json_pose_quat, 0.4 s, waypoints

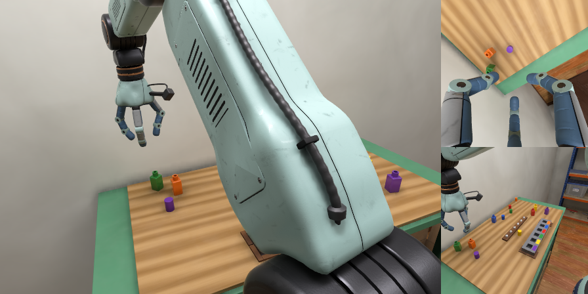R 588 108 1113, 6 0 -100, -41 91 -2, 53, tips 0 -39 146, 28 16 146, -28 16 146. Base. Camera -115 124 1376, 87 -28 -42, -33 -94 -6
{"arm": {"position": [0.588, 0.108, 1.113], "rotation": [0.027, -0.210, 0.977, -0.004], "gripper": 0.053, "thumb": [0.000, -0.039, 0.146], "index": [0.028, 0.016, 0.146], "middle": [-0.028, 0.016, 0.146]}, "base": [0.000, 0.000, 0.000]}

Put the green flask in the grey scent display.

{"arm": {"position": [0.664, 0.096, 1.073], "rotation": [0.039, -0.265, 0.963, -0.008], "gripper": 0.048, "thumb": [0.000, -0.035, 0.146], "index": [0.030, 0.017, 0.147], "middle": [-0.030, 0.018, 0.147]}}
